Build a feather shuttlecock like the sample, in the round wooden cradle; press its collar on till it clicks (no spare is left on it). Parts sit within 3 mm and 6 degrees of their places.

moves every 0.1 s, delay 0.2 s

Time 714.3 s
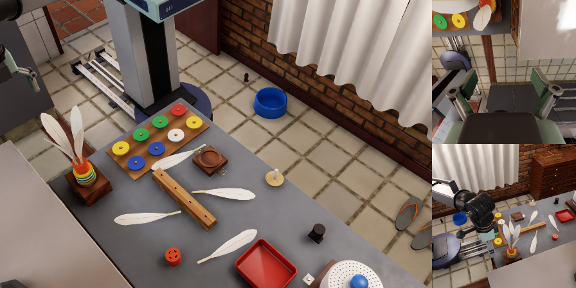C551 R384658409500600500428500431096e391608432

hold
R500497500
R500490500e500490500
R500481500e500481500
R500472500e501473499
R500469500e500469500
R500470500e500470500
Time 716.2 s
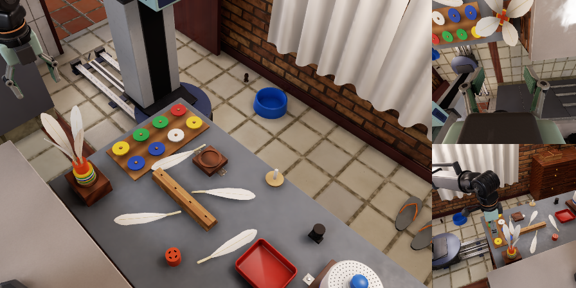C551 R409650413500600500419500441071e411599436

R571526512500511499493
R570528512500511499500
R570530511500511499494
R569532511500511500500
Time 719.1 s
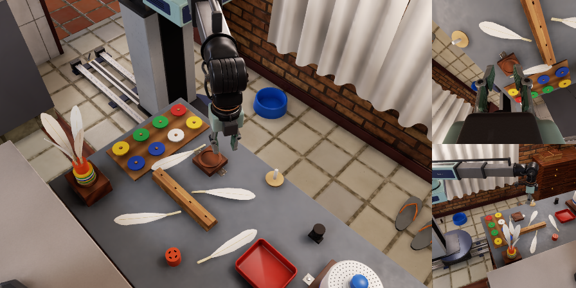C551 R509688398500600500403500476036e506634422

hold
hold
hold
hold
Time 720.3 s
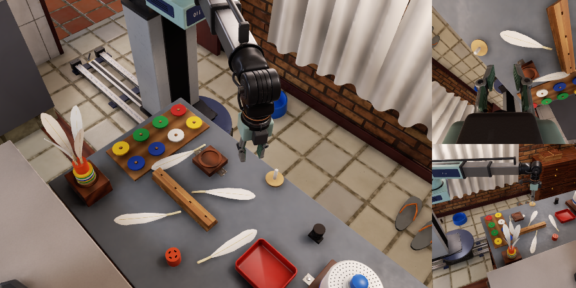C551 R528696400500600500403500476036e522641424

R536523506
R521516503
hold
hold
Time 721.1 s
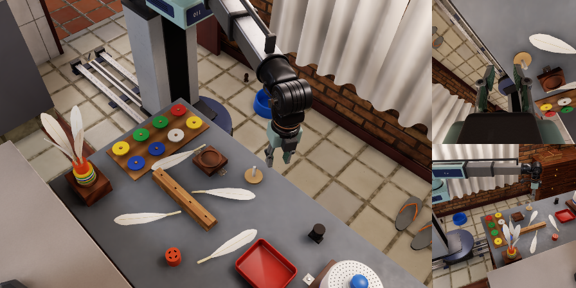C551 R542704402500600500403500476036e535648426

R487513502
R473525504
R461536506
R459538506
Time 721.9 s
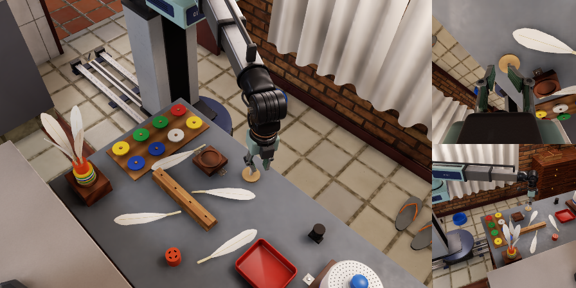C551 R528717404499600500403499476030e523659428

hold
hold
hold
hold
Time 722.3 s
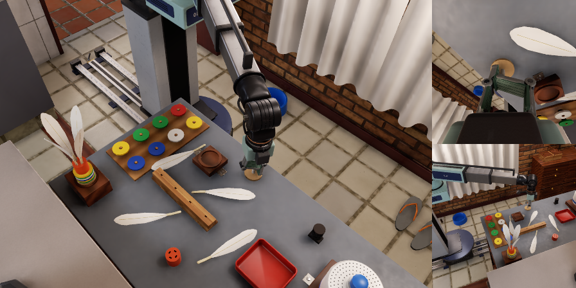C551 R528720404500600500403500476019e522662428

R499496500
R497486501
R487480505
R472479512
R457484519
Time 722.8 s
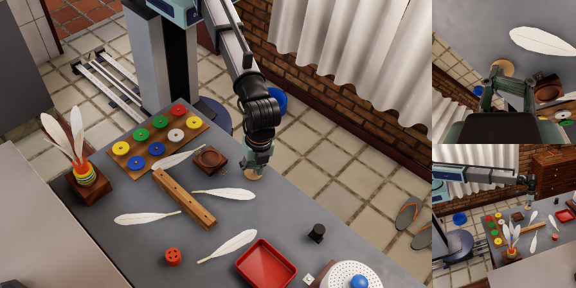C551 R527718404500600500403500476019e521660428

R447488523
R443490525
R442491525500500500500
R448495522
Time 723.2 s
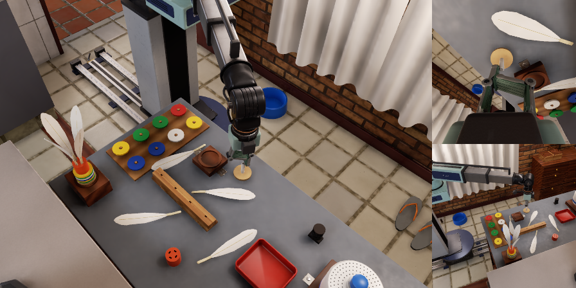C551 R514713410500600500403500476019e508656435

R461501517
R475505511
hold
hold
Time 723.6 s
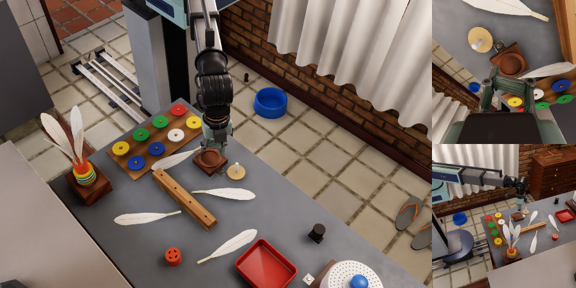C551 R499712416500600500403500476019e495655441

hold
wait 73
R500500500500500500518
hold
hold
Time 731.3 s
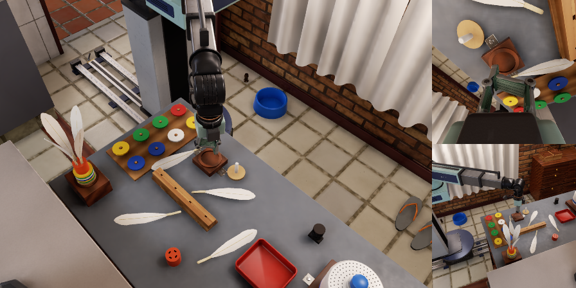C551 R497713417500600500403500476019e495656442

hold
R501499499500500500494
R510491495
R522482488500500500488
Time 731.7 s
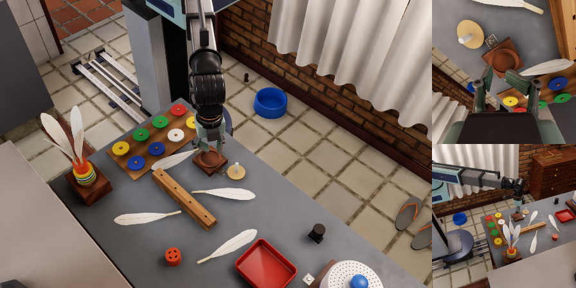C551 R497713417500600500403500476045e495656442

R537482480
R547488474500500500497
R545498475
R537504480
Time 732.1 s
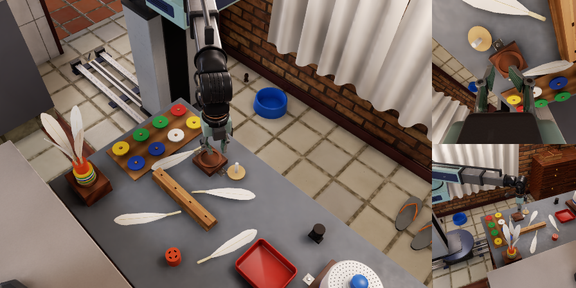C551 R504708413500600500403500476034e503652437

R523506488
R512504494
hold
hold
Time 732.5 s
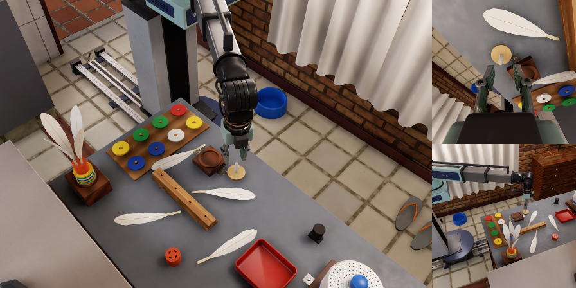C551 R515709407500600500403500476036e511652431

hold
hold
R500516500
R500531500
R500536500
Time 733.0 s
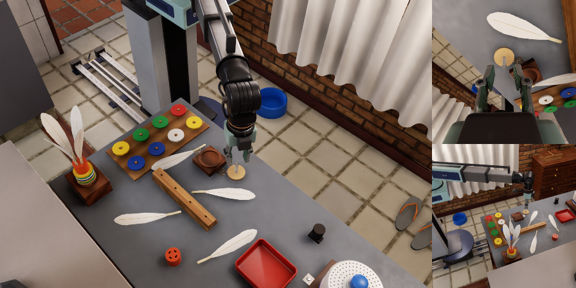C551 R516709407500600500403500476036e511653431

R500529500
R500517500
hold
R500503500
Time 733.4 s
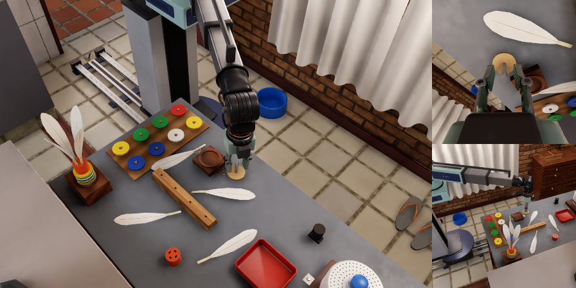C551 R516719407500600500403500476036e511662431

R500501500500500499464
hold
hold
hold
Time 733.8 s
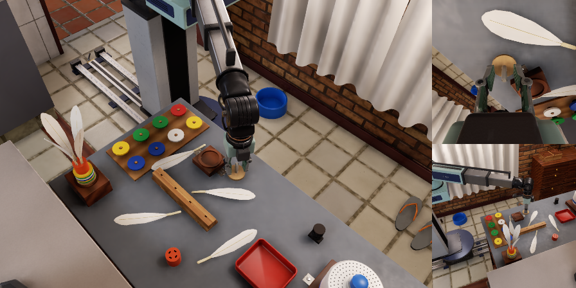C551 R516720407500600500403500476033e511662431

hold
hold
R500498500
R499488501
R495476503
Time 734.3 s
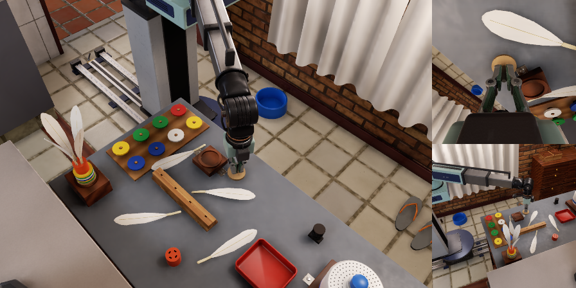C551 R516720407501600500403501476008e511662431

R484464509
R471460516
R458472523
R451489526
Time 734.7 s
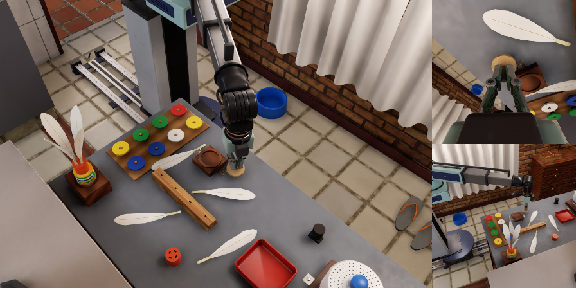C551 R514713408501600500403501476008e507654434

R459507523
R470516516
R484515509
hold
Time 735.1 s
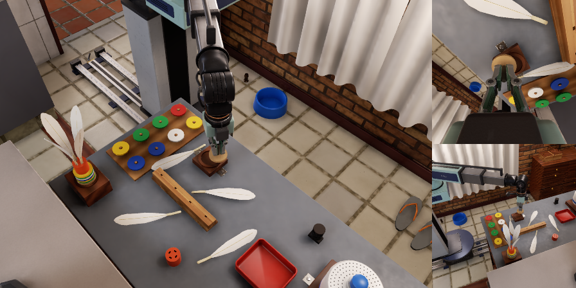C551 R500709416501600500403501476008e496653441

hold
hold
R500501500
hold
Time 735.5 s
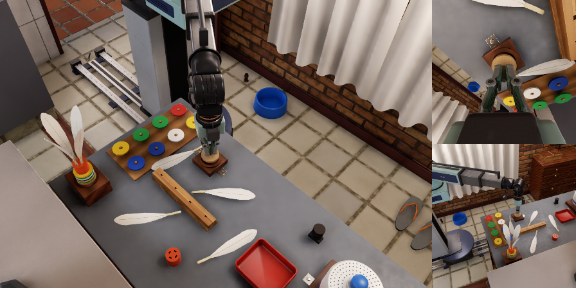C551 R497713417501600500403501476008e494655442

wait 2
R500501500
R500503499
R500504499
R500506499
R500506500
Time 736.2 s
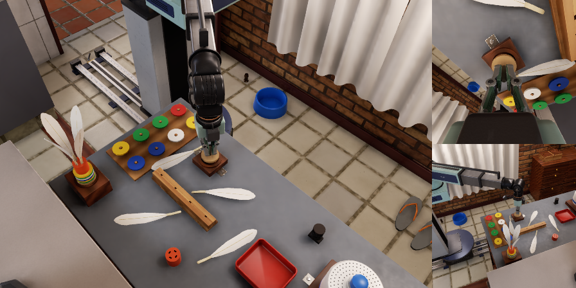C551 R497713417501600500403501476008e494656442

R500506500500500500527
hold
R500503500
hold
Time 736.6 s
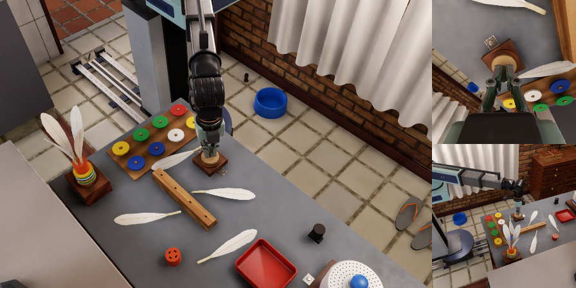C551 R497715417501600500403501476008e494658442

hold
hold
hold
hold
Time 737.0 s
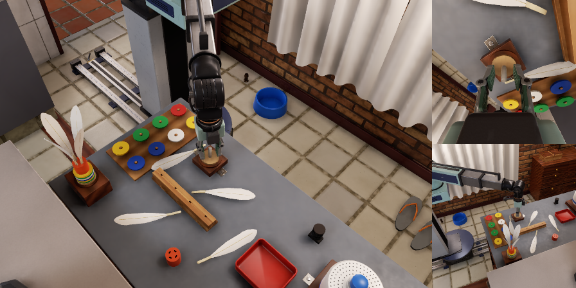C551 R497716417501600500403501476035e494658442

R495486505
R487474511500500500507
R474475524
R462485535500500501513
R453497543
R450502547500500501505
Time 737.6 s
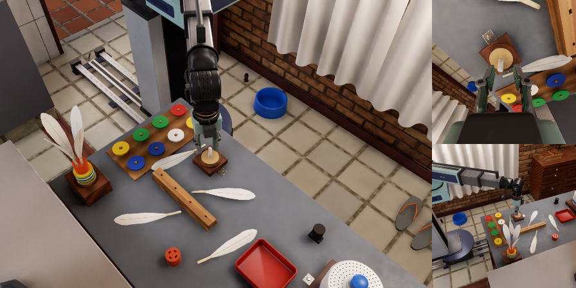C551 R491709422501600500403501476049e489652447

R448504548
R448505548500500500505
R448505548
R450505546
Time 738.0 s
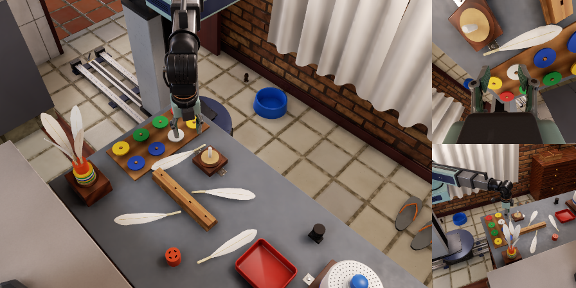C551 R474710437500600500403500476059e475653462

R458507539500500501500
R468509530
R480508518
R490505509500500501503
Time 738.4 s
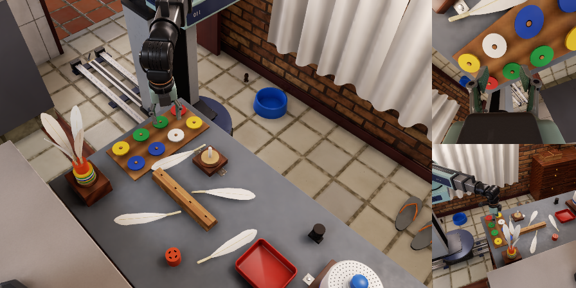C551 R460712450500600500403500476059e464655475

hold
hold
hold
hold
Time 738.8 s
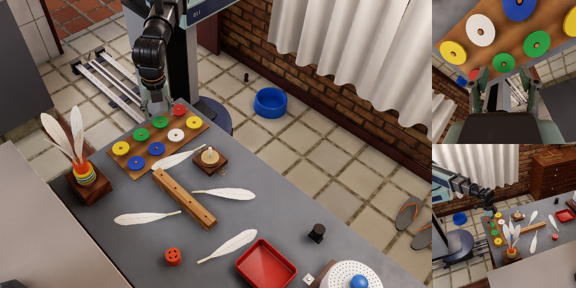C551 R458713452499600500403499476062e462656477

hold
R500511500501500499500
R501521500
R501524499
R501520500
R500512500
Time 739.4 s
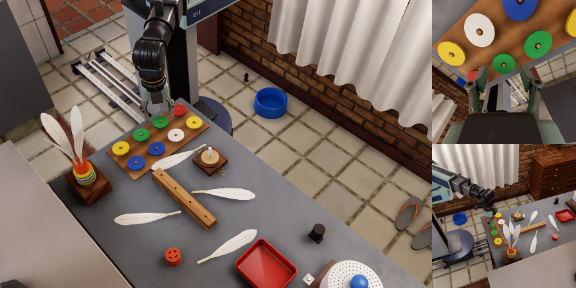C551 R458717452500600500403500476062e462660476

hold
hold
R500500500500500500482
hold
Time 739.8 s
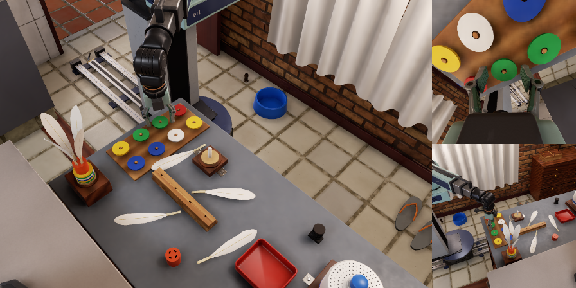C551 R458721452500600501403500476062e462662476

hold
R500500500
hold
hold
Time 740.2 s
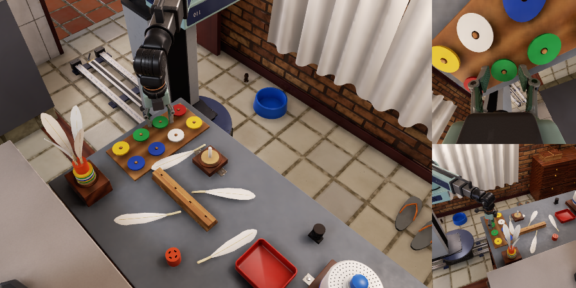C551 R458721452500600501403500476047e462662476

R500498499
R503489497
R509479492
R522475480
R537478467
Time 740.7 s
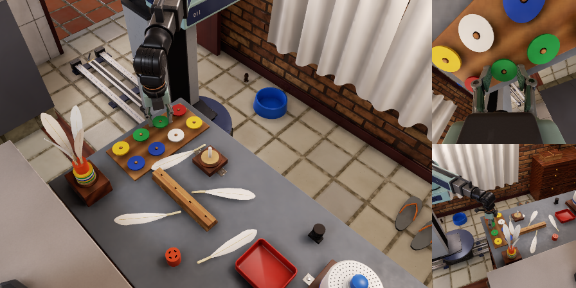C551 R458718451500600500403500476047e462660476

R547482457
R552485452
R554485451
R554485451
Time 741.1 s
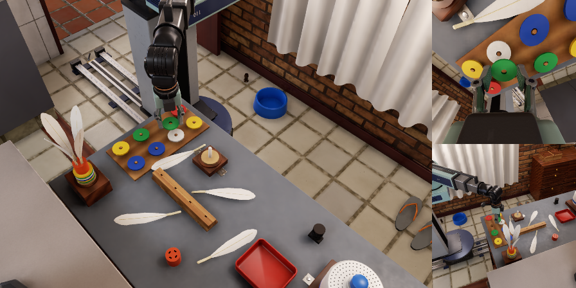C551 R471712440500600501403500476047e473655464

R554485451
R553486453
R544492460
R534499470
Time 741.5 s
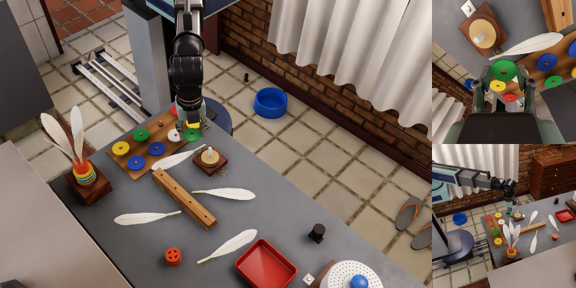C551 R488707425500600501403500476047e487651449

R520502482
hold
R504501497
hold
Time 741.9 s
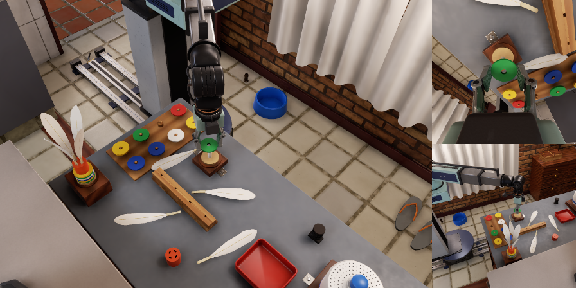C551 R497707417500600501403500476047e494651442

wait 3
R499501500
R499502500
R499506500
R500509500
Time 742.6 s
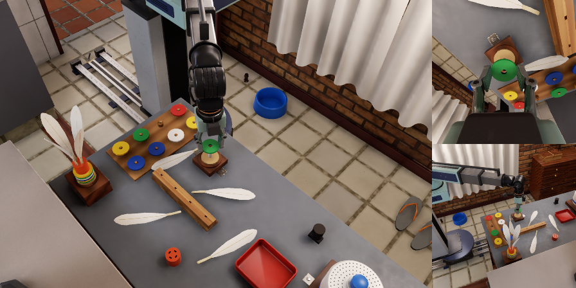C551 R497707417500600501403500476047e495651441

R500515500
R500520500
R500523500
R500524500
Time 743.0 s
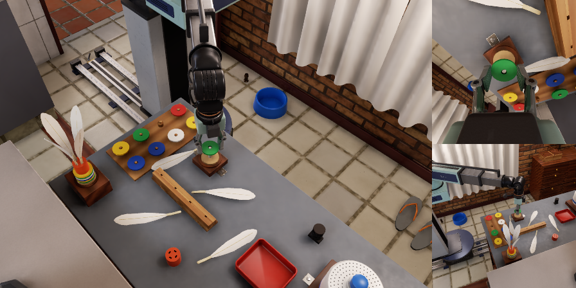C551 R497710417500600501403500476047e494654441

R500519500
R500513500500500500514
R500507500
R500503500
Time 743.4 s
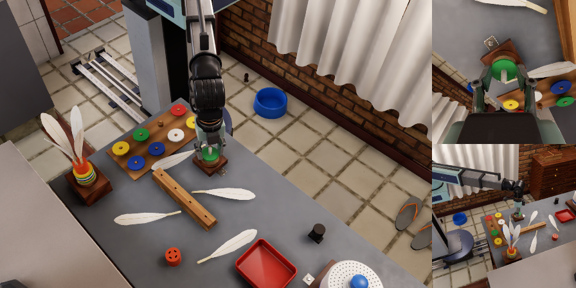C551 R497717417500600501403500476047e494660441

hold
hold
hold
R498485504
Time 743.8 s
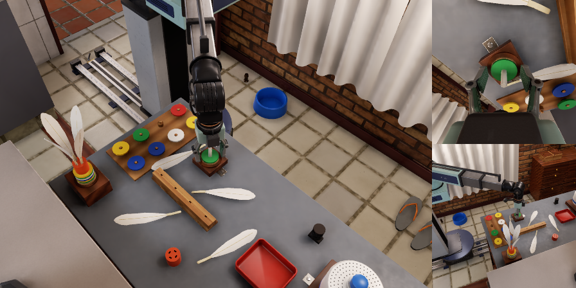C551 R497718417500600501403500476061e494660441

R496473511
R490473527
R485483543
R481494555
R479499560
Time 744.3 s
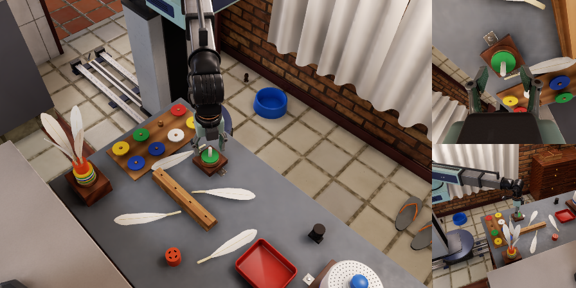C551 R495711423500600501403500476061e492654448

R478501562499500500500
R479502560
R483505550
R487508537
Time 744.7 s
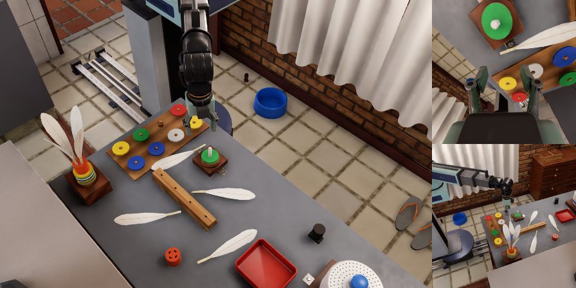C551 R489711440500600500403500476061e486654467

R492507521
R496505510
hold
hold
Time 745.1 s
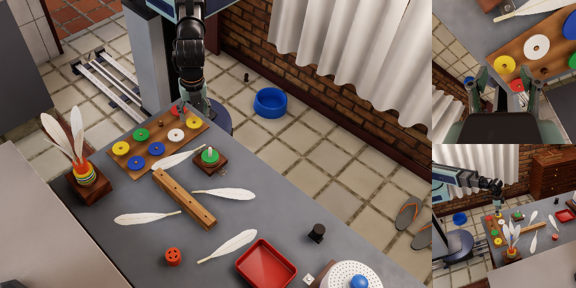C551 R484713452500600499403500476061e483656477

R500500500
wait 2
R500510500
R500520500501500501500
R500523500
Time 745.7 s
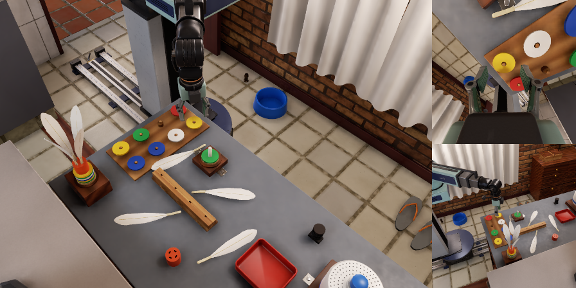C551 R484714452500600500403500476061e483656477

R501520500
R500511500500500500500
R500506500
hold
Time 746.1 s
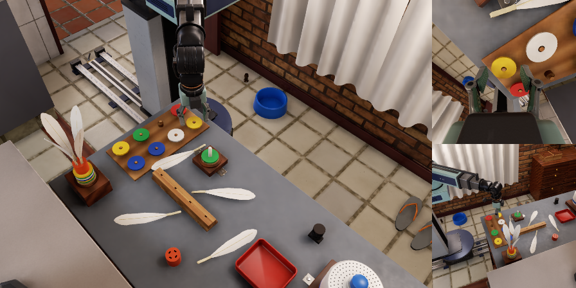C551 R484720452499600500403500476061e484662476

R500501500500500500483
hold
hold
hold
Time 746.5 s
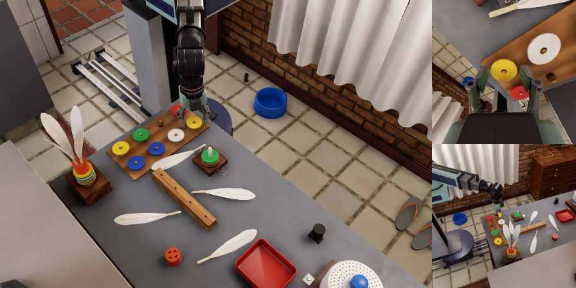C551 R484721452500600500403500476061e484662476

hold
hold
R500498500
R501487498
R503474493
